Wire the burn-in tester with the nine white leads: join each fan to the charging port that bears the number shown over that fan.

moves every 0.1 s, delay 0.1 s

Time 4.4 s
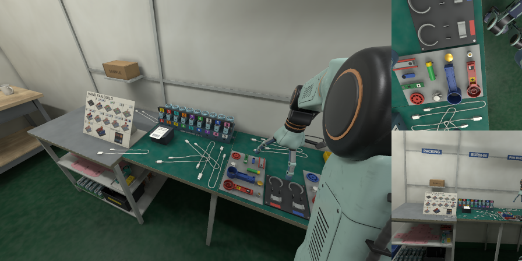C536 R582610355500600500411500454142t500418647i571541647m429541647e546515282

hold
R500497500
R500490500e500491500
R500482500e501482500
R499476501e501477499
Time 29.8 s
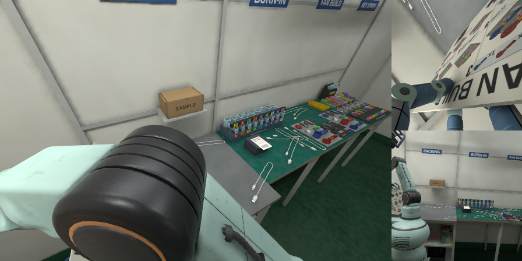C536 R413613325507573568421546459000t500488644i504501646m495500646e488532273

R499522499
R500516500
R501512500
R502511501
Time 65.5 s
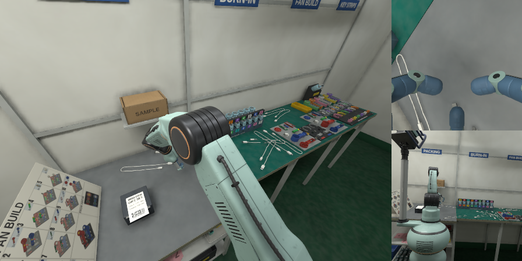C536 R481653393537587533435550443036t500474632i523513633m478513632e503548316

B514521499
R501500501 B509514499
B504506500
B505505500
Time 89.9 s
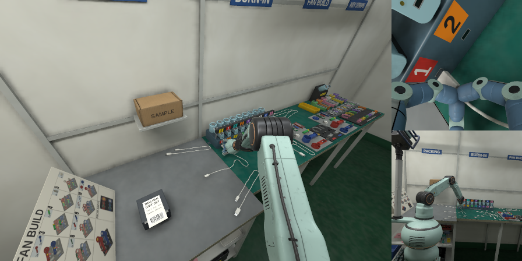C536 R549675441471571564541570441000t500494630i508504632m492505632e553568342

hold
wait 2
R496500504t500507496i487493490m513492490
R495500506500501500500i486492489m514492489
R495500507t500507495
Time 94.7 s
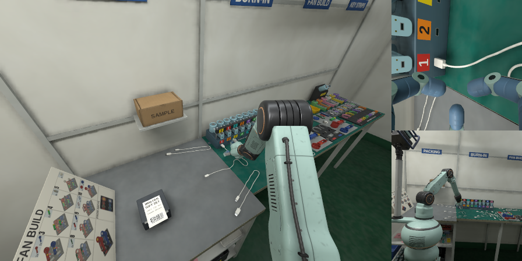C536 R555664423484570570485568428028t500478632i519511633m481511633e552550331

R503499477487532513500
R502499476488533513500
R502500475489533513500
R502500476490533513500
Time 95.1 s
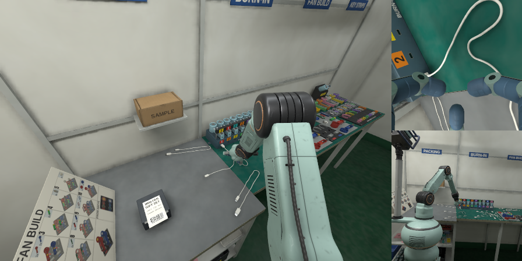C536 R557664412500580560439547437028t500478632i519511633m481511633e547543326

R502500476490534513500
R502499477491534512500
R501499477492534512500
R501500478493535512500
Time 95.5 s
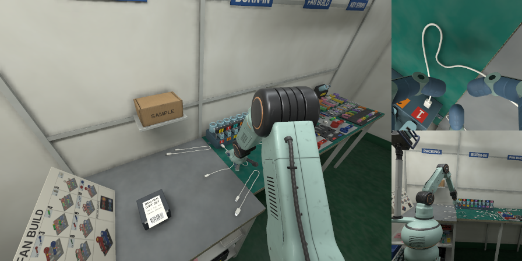C536 R558664402511589545407526472028t500478632i519511633m481511633e544539322

R501500479493536512500
R500501479492536512500
R499501479492535512500
R500501480492535511500
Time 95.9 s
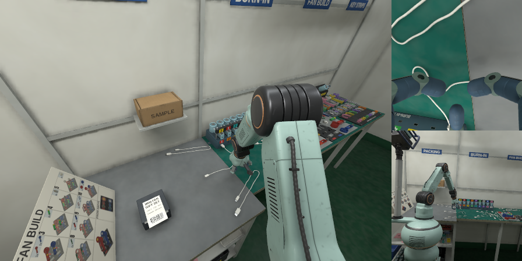C536 R558664392514595528403507523028t500478632i519511633m481511633e543536320

R500501480491535511500
R500501479490535510500
R500501478490535509500
R500500478489535508500
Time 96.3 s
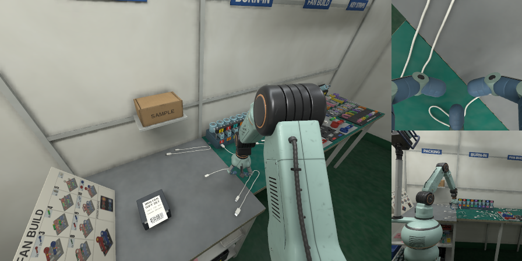C536 R558665382508599509428500570028t500478632i519511633m481511633e544536320

R500499478487535507500
R500499477486535505500
R499498475485534505500
R498497475483534504500
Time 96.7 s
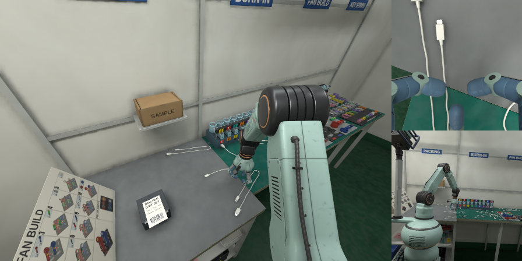C536 R557665371498599488473511596028t500478632i519511633m481511633e547537321

R498496475482534503500
R498495475481533501500
R498495476482531500500
R496497478483527500500
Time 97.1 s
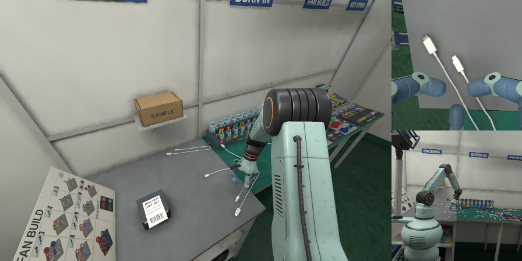C536 R556662360483593467521536591028t500478632i519511633m481511633e551539323

R496500480485522500500
R496504485489514500500
R497507489493508500500
R498505494
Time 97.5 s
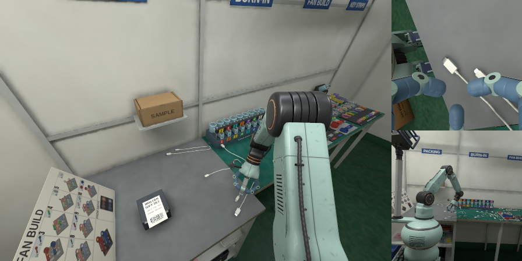C536 R554663352472585456545552573028t500478632i519511633m481511633e554542325

R499502498499501500500
hold
hold
R500504497501499500500t500504500i497498500m503498500
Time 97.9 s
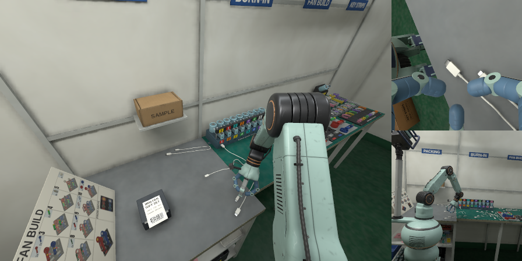C536 R553664351471585455546553571028t500478632i519511633m481511633e554543326

R500509494501497500500t500506498i493496496m507496496
R499515491500496500500t500503500i497498500m503498500
R498519489500495500500t500506497i492495495m509495495
R498523487500494500500t500498501i501501501m499501501
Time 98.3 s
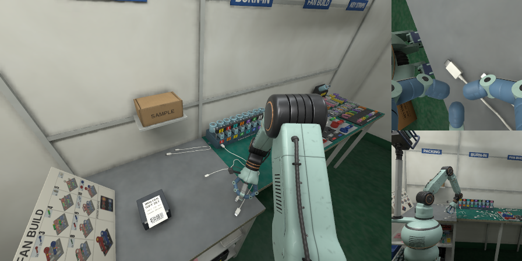C536 R553669348473585454543553573018t500482632i515508631m485508631e554544327

R498525487500493500500t500504498i493496496m507496496
R497524489500495499500t500498502i504502503m496502503
R498519493
R499514496501499500500t500497502m495503503
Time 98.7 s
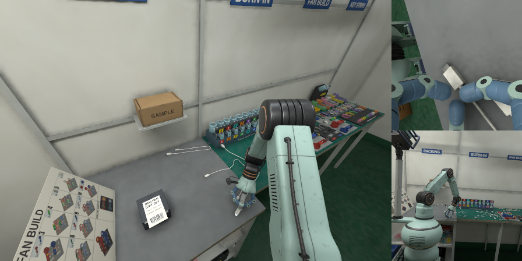C536 R552679342477585452537553576013t500484631i512507630m488507630e553549331

R499509498
R499505499500500500500
Ri501502501
hold
Rm499503502
Ri501503502
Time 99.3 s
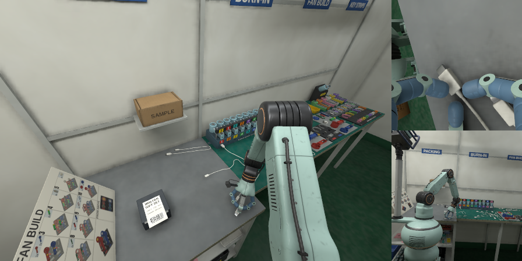C536 R552681342478586453537552577019t500482633i515507631m485507632e553551332

R500501498
R500500497i502504502m499503502
Rm498503502
hold
R499502499i501502502
Rt500505500i497499501m503498501
Ri497498501m503497501
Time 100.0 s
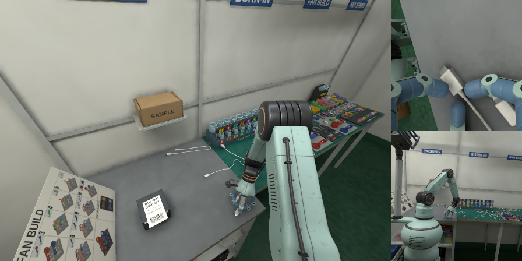C536 R552681341478585453537552577020t500482633i516510632m486510632e553550332

Rt500505500i496497500
R500502499t500505500i496498500m504497500
Rt500504500i496498500m505497500
Rt500504500i495498500
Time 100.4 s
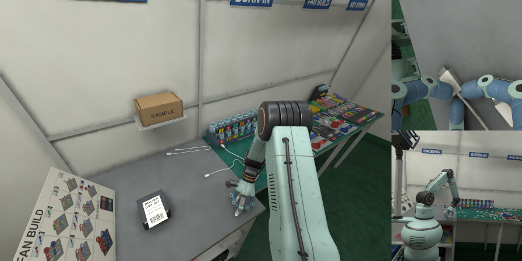C536 R552681341478585453537552577011t500487633i513507633m488506633e553550332

Rt500499500i499501500
Rt500503498i495498497m504498496
Rt500504498i494497496m506497496
Rt500504498
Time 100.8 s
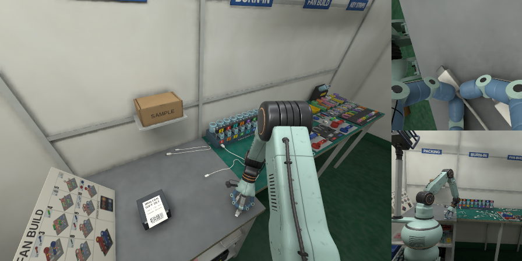C536 R552681341477585453537552577007t500489632i512506633m491505633e553551332

Ri493497496m506497495
R500500499i494498497m506498496
R500499499t500502499i493497496m506497495
R501497503t500502499i495498497m506497496
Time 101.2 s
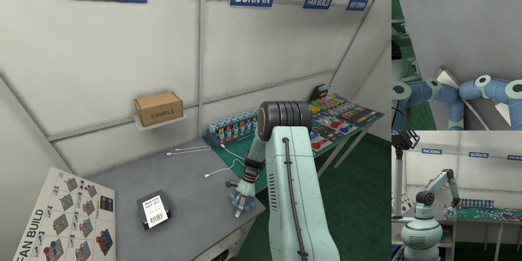C536 R552681341477585453537552577002t500492631i509505632m492504632e553551332

R503493507t500503499i494497496
R504488509m507497495
R505484509t500504498i493497495m508496494
R504484508t500504498i492496495m509496494
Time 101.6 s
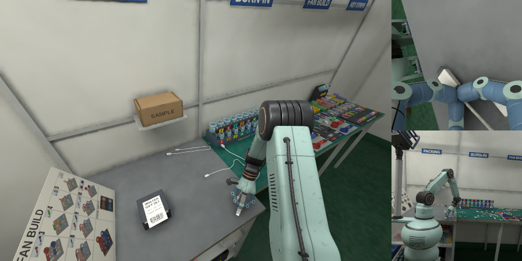C536 R553678344477585453537553577001t500493631i509504632m493504632e553549331

R503486505
R501493502t500504498
R500498501t500505497i492496494m509495493
hold
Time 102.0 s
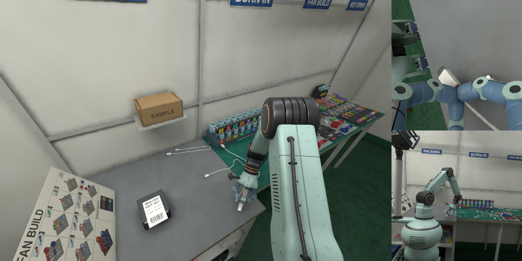C536 R554673346477585453537552577000t500493631i509504632m493504632e553547329

hold
hold
R500493501500501500500
R500485503500504500500
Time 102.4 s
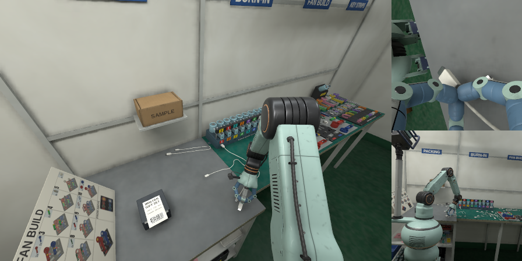C536 R554673346477585453537553577000t500493631i508504632m493504632e553547329

R500480507500510501500
R500479512500516501500
R500480520500522502500
R500483525499527502500
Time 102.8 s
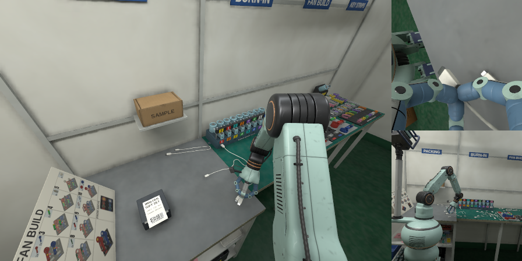C536 R554665349470585456547553571000t500493631i508504632m493504632e555543326

R501486529500529503500
R502487533501530503500
R503488536501530503500
R504489540502530502500
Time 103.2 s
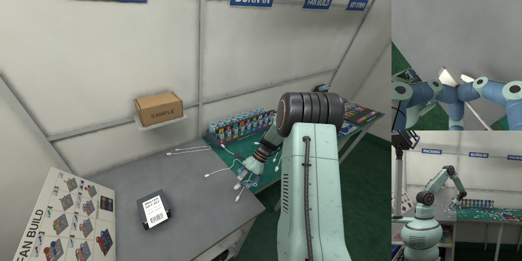C536 R554658362452584473570555546000t500493631i508504632m493504632e560542324

R505490543503530501500
R505491546504530501500
R505493549504529501500
R505495551505529501500
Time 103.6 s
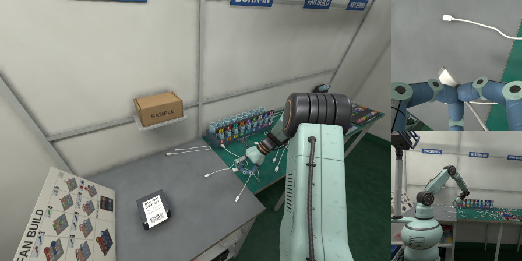C536 R556654382444583500582556512000t500493631i508504632m493504632e563542324

R505499552505529502500
R505503551505528503500
R507509550505527504500
R508513550504528505500
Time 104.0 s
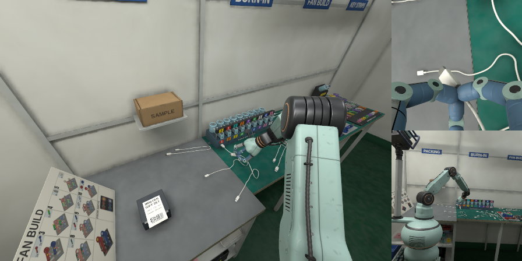C536 R559653405448580528579558480000t500493631i508504632m493504632e564546327

R510518548503527507500
R511522546503526507500
R511527544503524507500
R508529541502521507500
